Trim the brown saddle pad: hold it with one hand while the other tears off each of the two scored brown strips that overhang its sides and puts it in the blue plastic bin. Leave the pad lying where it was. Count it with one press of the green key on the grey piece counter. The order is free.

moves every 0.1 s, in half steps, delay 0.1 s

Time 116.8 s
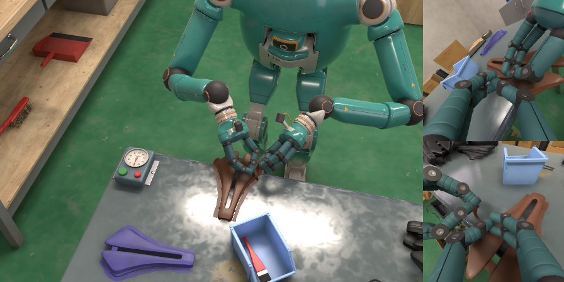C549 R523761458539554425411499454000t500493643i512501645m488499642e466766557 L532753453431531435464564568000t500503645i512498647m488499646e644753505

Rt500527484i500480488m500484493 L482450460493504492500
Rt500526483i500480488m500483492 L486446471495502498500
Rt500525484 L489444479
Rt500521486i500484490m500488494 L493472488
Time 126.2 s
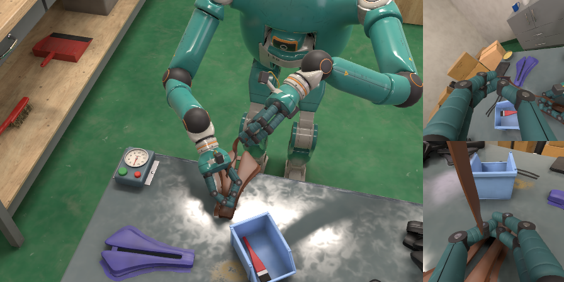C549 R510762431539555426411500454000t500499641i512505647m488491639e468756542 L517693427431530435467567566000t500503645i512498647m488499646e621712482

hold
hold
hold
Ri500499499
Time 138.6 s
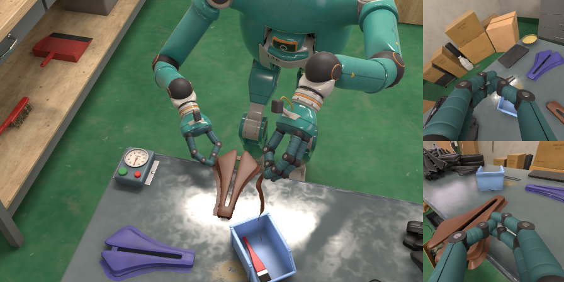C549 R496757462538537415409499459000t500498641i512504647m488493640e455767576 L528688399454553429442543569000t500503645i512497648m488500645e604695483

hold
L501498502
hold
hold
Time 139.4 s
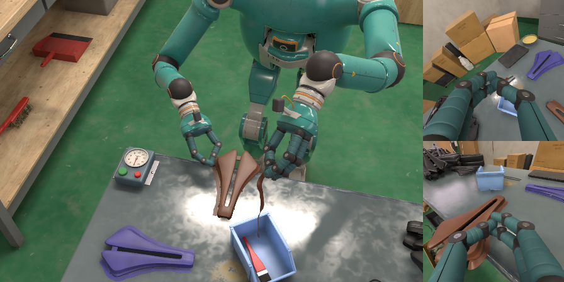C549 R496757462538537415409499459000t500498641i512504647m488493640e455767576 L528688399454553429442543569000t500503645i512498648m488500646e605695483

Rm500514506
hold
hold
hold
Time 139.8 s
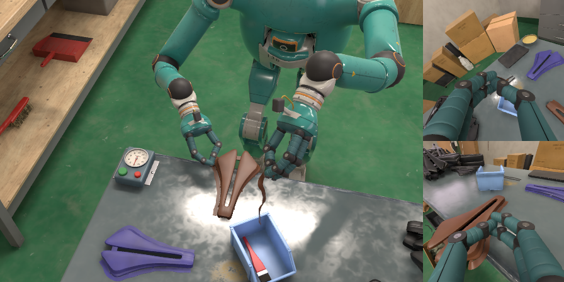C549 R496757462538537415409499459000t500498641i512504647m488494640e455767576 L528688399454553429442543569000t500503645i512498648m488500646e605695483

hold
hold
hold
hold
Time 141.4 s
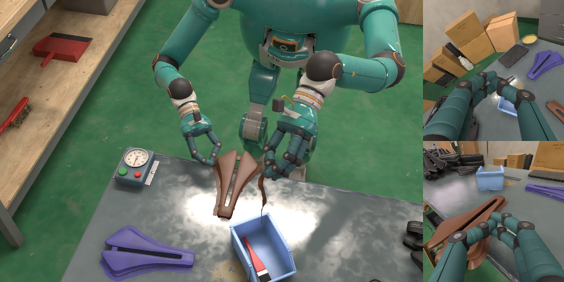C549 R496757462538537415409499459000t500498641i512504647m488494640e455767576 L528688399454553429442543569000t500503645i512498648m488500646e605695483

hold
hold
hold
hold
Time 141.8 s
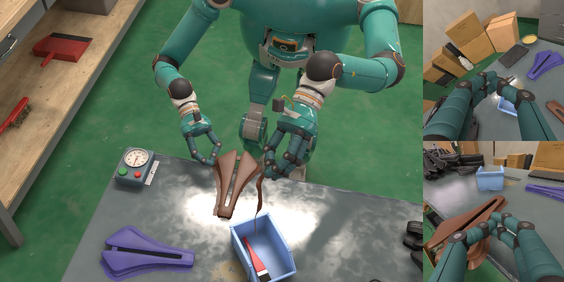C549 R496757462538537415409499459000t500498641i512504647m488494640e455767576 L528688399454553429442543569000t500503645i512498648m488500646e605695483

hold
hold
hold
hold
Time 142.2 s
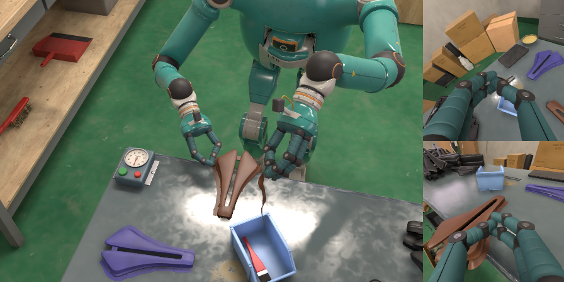C549 R496757462538537415409499459000t500498641i512504647m488494640e455767576 L528688399454553429442543569000t500503645i512498648m488500646e605695483

hold
hold
hold
hold
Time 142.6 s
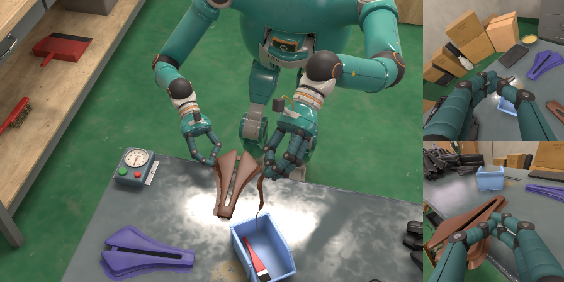C549 R496757462538537415409499459000t500498641i512504647m488494640e455767576 L528688399454553429442543569000t500503645i512498648m488500646e605695483

hold
hold
hold
hold
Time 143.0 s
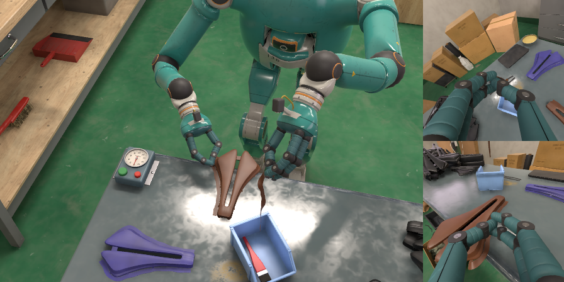C549 R496757462538537415409499459000t500498641i512504647m488494640e455767576 L528688399454553429442543569000t500503645i512498648m488500646e605695483

hold
hold
hold
hold
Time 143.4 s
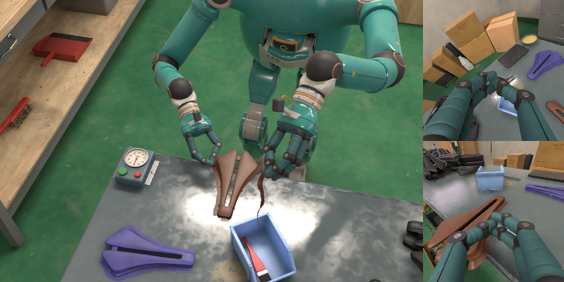C549 R496757462538537415409499459000t500498641i512504647m488494640e455767576 L528688399454553429442543569000t500503645i512498648m488500646e605695483

hold
hold
hold
hold
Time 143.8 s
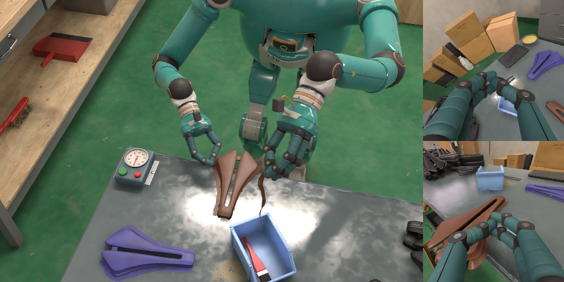C549 R496757462538537415409499459000t500498641i512504647m488494640e455767576 L528688399454553429442543569000t500503645i512498648m488500646e605695483

hold
R495504524495502498500t500492502i500499499 L502522499e512508497
R490508549490504496500t500486503i500505500m500521507 L504544498502500499500
R494510561487504495500t500477504i500514500m500530507 L506566500506500498500
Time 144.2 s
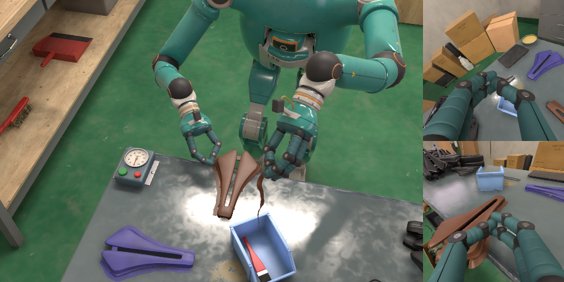C549 R495757465537535414408499460000t500498640i512504646m488493640e455769583 L529691399454553429442543569000t500503645i512498648m488500646e607697482

R498510559486502493500t500473504i500518500m500529507 L506580500506500498500
R503518555486502493500t500477504i500515500m500527506 L508588499506500498500
R507524553487504495500t500491501m500513501 L506590500505500496500
R511530549487504495500t500499501 L504588498505500496500
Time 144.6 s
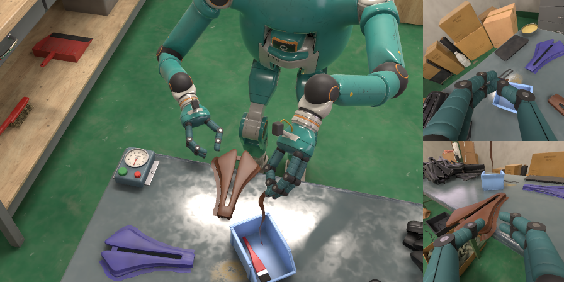C549 R495760478537524410407499462032t500472644i512521646m488522647e459773601 L530709399456557431443541571000t500503645i512497648m488500646e610707482

R513538542487502495500m500502500 L502588499506500498500e510538503
R517546532487502495500t500502500 L502590499507498497500
R520550522490502496500t500502500m500499500 L502588499507498495500
R517546510490502496500m500499500 L498580501505500496500
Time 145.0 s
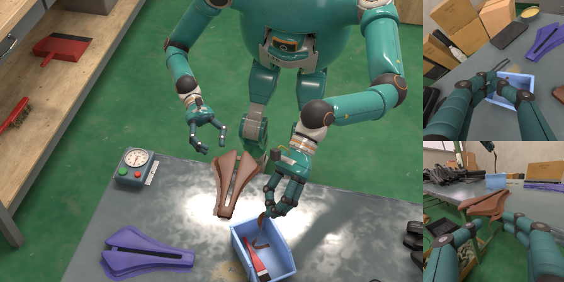C549 R498769486535514407407499465034t500473645i512523646m488526647e464774613 L531728399458561433443539572000t500503645i512497648m488500646e611716483

R513538501492502497500m500498500 L500572500504500498500
R511526495495502498500t500501501 L501554502504500498500
R508518493495502498500 L501536502
L500516500
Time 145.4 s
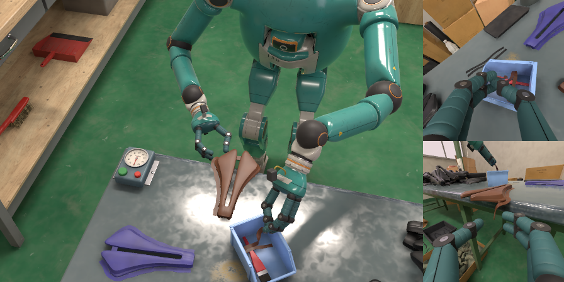C549 R501776486534508406406500466032t500474645i512523646m488524647e465774614 L531742399459564435444538573000t500503645i512497648m488500646e611722484

Rt500501500
Rt500501500m500499500
Rt500501500 L500500500
hold
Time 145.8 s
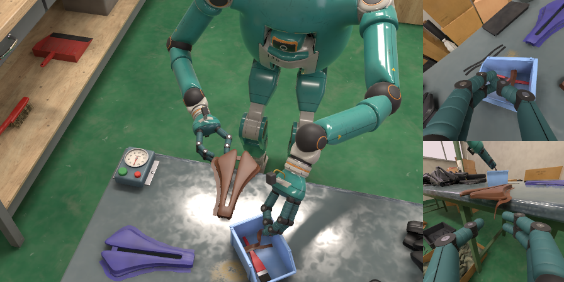C549 R501776486533507406406499466031t500475646i512523646m488523647e465774614 L531743399459564435444538573000t500502645i512497648m488500646e610722485

hold
hold
hold
hold
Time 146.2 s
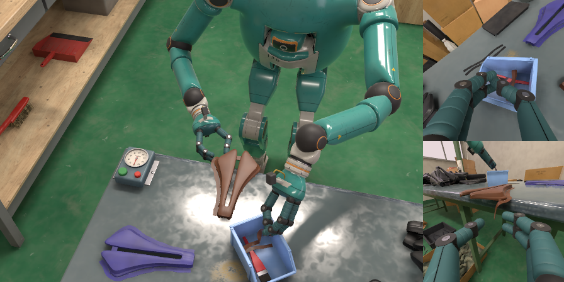C549 R501776486533507406406500466030t500476646i512523646m488523647e465774614 L531743399459564435444538573000t500502645i512497648m488500646e610722485

hold
hold
hold
hold
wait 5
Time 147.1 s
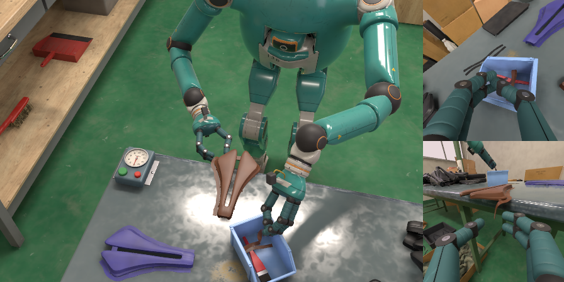C549 R501776486534507406406500466030t500476646i512523646m488523647e465774614 L531743399459564435444538573000t500502645i512497648m488500646e610722485

hold
hold
hold
hold
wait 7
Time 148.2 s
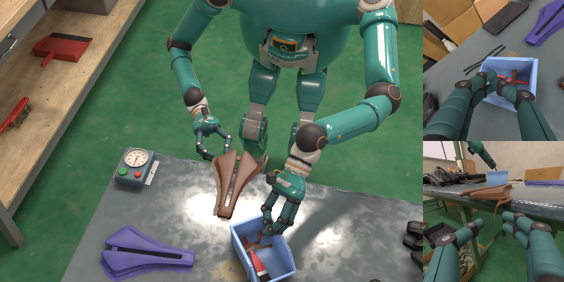C549 R501776486534507406406500466030t500476646i512523646m488523647e465774614 L531743399459564435444538573000t500502645i512497648m488500646e610722485

hold
hold
hold
hold
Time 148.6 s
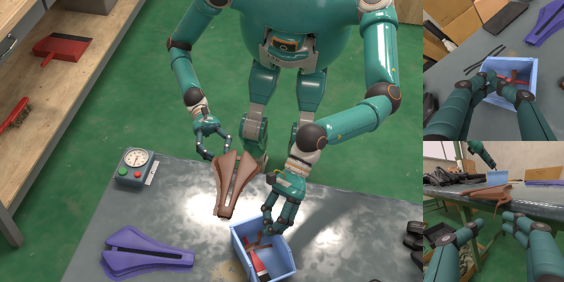C549 R501776486534507406406500466030t500476646i512523646m488523647e465774614 L531743399459564435444538573000t500502645i512497648m488500646e610722485

hold
hold
hold
hold
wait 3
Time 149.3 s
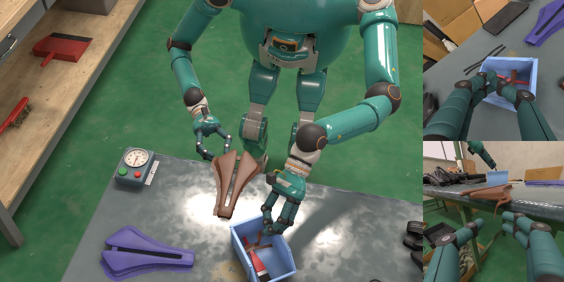C549 R501776486534507406406500466030t500476646i512523646m488523647e465774614 L531743399459564435444538573000t500503645i512497648m488500646e610722485

hold
hold
hold
hold
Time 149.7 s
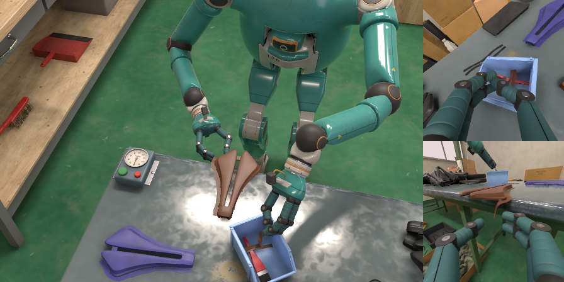C549 R501776486534507406406500466030t500476646i512523646m488523647e465774614 L531743399459564435444538573000t500502645i512497648m488500646e610722485

hold
hold
hold
hold
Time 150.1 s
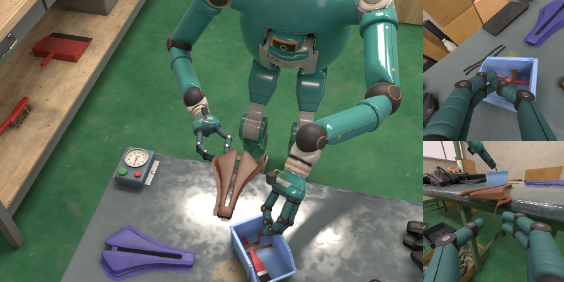C549 R501776486534507406406500466030t500476646i512523646m488523647e465774614 L531743399459564435444538573000t500502645i512497648m488500646e610722485

Rt500501500m500498500 L500500500502498499500
Rt500503499i500499500m500497499 L500500500507490506500t500476483i500520487m500517489
Rt500510497i500493498m500492497 L498500501512484514500t500496494i500502495m500499497
Rt500502500i500499500m500498500 L498502501515480516500t500518500i500483499m500484500
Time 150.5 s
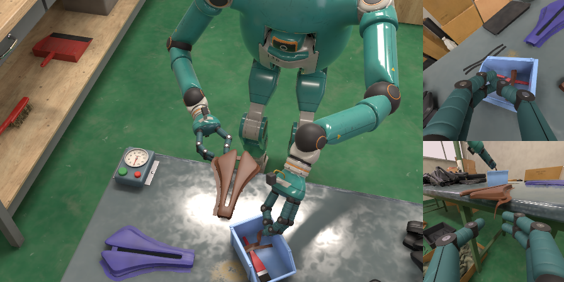C549 R501776486534507406406500466024t500479645i512521646m488520646e465774614 L531743399460565436437532571000t500502644i512497647m488500645e609722485

Rt500508497i500494498m500493498 L498502501515478516500t500520501i500478500m500479502
Rt500498501i500500501m500502501 L498500501516478517500t500528503i500475501m500471503
Rt500503500i500497500m500498500 L498502501516480517500t500515501i500487500m500482501e491494499
Rt500496502i500501501m500503501 L498502501515480516500t500506500i500496500m500492500
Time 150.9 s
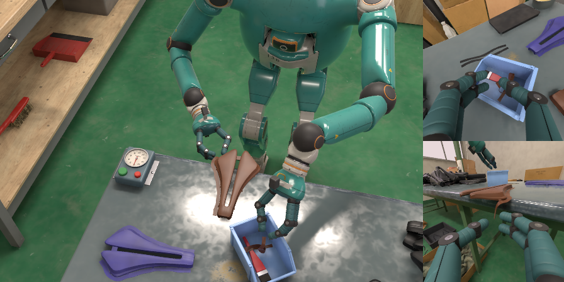C549 R501776486534507406406500466018t500483644i512518646m488517645e465774614 L530744399461567437425517564032t500525645i512475647m488477646e607722485

Ri500501501 L498502501515480516500m500499500
L498502501516480517500
L500502500515478516500t500499500
L500500500515478516500
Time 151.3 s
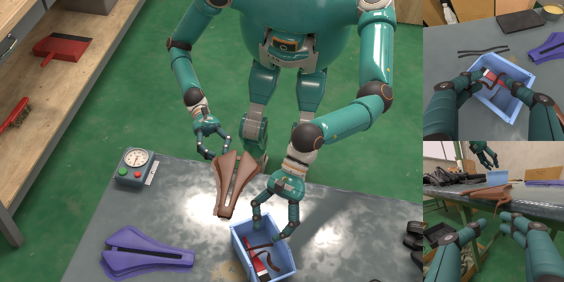C549 R501776486534507406406500466022t500480645i512519647m488519646e465774614 L530744399462570439415500553037t500528645i512474647m488473646e604721485

L498500501515480516500
L500502500508488510500
hold
L500500500500500500500
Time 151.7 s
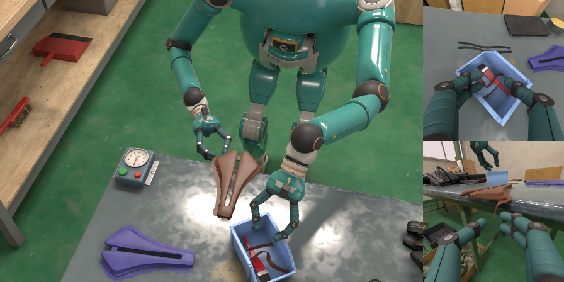C549 R501776486534507406406500466022t500480645i512519647m488519646e465774614 L530745399463572441410488542036t500527645i512474647m488473646e603721486

hold
L499496503t500496500i500504500m500503500
R501500497 L498480505498506501500i500505500m500504500
R501500493 L496462512496510500500t500496500i500505500m500504500
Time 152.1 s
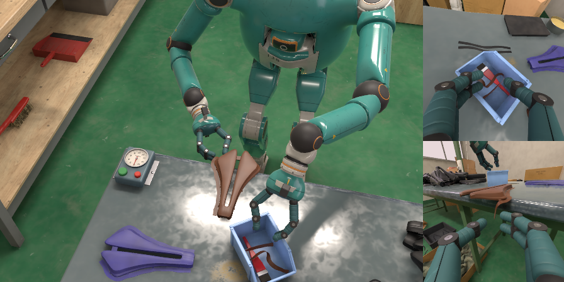C549 R501776486534507406406500466022t500480645i512519647m488519646e465774614 L530743400462571441411488544031t500525645i512477647m488475646e603721485

R501500493 L486458536494514500500t500496500i500505500m500504500
R500500494 L473466561492518501500t500496500i500505500m500504500
R500500494 L467484574492516501500t500496500i500505500m500504500
R500500494 L466498576494514502500t500496500i500505500m500504500e521526504
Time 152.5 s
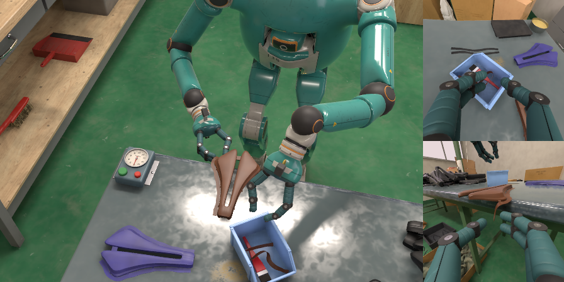C549 R501776484534507406406500466022t500480645i512519647m488519646e465774612 L525736411455567441416491554022t500520645i512482647m488480646e608724486

R501502493 L465510579496514502500t500496500i500505500m500504500
R501500493 L465514579494514500500t500496500i500505500m500504500
R500500494 L465516579494514500500t500496500i500505500m500504500
R500500494 L467520578494514502500t500496500i500505500m500504500
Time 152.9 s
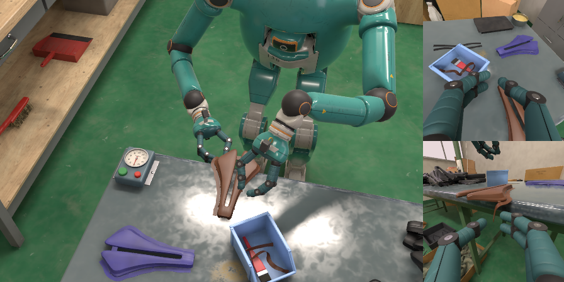C549 R501776483534507406406500466022t500480645i512519647m488519646e465775611 L517738429449564443422493563012t500515645i512488647m488485646e611731487

R501500493 L469522577494514502500t500496500i500505500m500504500e505530511
R501500493 L469524577496514500500t500496500i500505500m500504500e503526512
R500500494 L470526575496512500500t500496500i500505500m500504500e499528513
R500500494 L471528577494512502500t500496500m500504500e498532516
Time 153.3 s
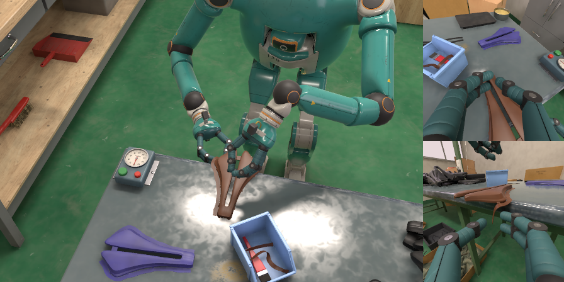C549 R501776481534507406406500466022t500480645i512519647m488519646e466775609 L509744448442561446430496571001t500510645i512494647m488490646e611738490

R503500490 L473532576494512502500t500496500m500504500
R505500485 L476536573494512502500t500496500m500504500
R505502485 L483542559494514500500m500504500
R505502487 L492542544494514500500t500497499i500504499m500502499
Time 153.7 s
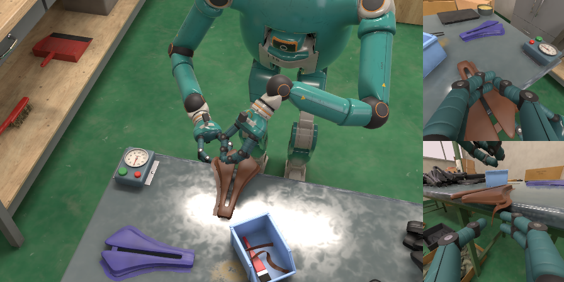C549 R502776478534507406406500466022t500480645i512519647m488519646e467776607 L505751461437559449436498577000t500506645i512495647m488494646e611746495

R503500492 L503536523496512500500t500488494i500511495m500509496
R501500497 L509528505498510501500t500478487i500519490m500517491e526508505
L506516500t500476484i500520488m500518490e517500500
Lt500483490i500514492m500512494
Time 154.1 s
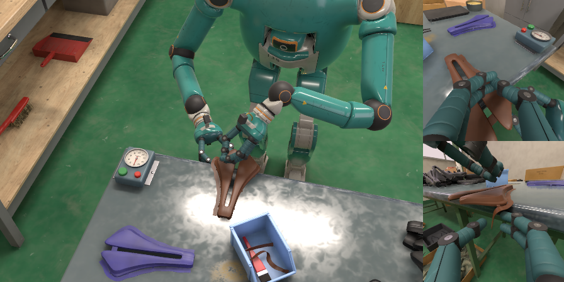C549 R503776477534507406406500466022t500480645i512519647m488519646e467777605 L506757464433557452441500581000t500501643i512499645m488498644e615749496

Lt500491495i500508496m500506497
Lt500498499i500503499m500501500
Lt500503500i500499500m500497501
Lt500502500i500499500
R500498500t500504500i500495500m500496500 L500502500t500501500
R500496500 L499508498
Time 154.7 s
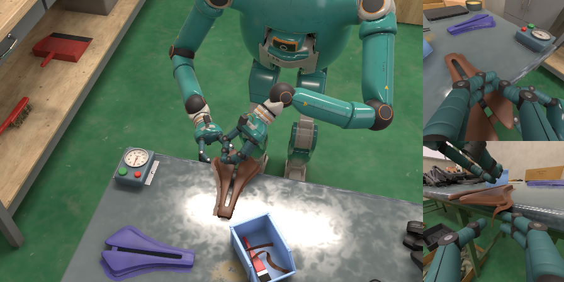C549 R503776477534507406406500466021t500481645i512519647m488518646e467777605 L506758464433557452441500581000t500504644i512497646m488495645e615749496

R500496500t500504500i500495500 L499514498
Rt500504501i500495500m500496501 L500514500
R500498500t500504501i500495500m500496501 L501518502
Rt500505500i500495500m500496500 L500526500
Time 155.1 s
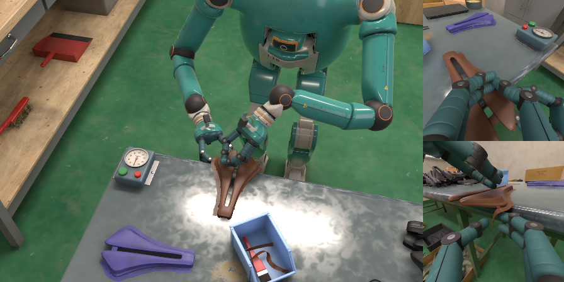C549 R503776477534507406406500466011t500485646i512513647m488514647e468777606 L506760464433557452441500581000t500505644i512497646m488495645e616750498

Rt500506500i500494500m500494500 L500530500
Rt500506500i500494500m500494500 L501542502501500497500m500500501
Rt500506500i500494500m500495500 L501548502
Rt500506500i500494500m500494500
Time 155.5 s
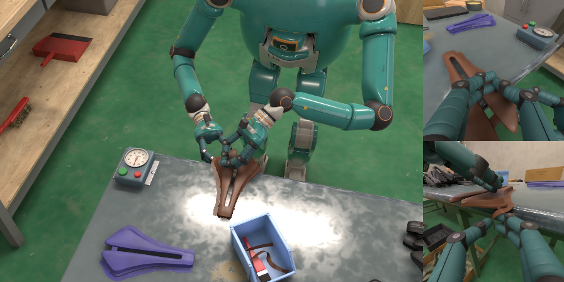C549 R503775478534507406406499466000t500492646i512507647m488508647e468777606 L506761464432554451442501581000t500505644i512497646m488496644e616752499

Rt500506499i500494499m500494499
Ri500494499m500494499
Rt500514493i500488494m500490495
Rt500525485i500479489m500481490
Rt500533477i500473483m500475485
